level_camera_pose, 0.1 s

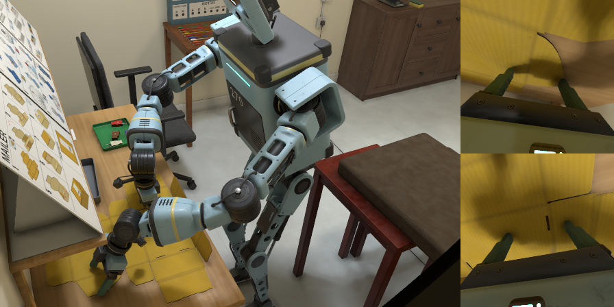R -231 1048 1040, -1 100 -1, -42 0 91, 106. L -329 1045 766, -47 86 -17, 43 5 -90, 91. Base. Camera 1883, 3 61 80, 100 -5 0
R442762510499600499458500591106 L418761441453586483543505410091 B500500500

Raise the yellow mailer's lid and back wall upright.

R442766510499600499457500590106 L416762443452586484542507409090
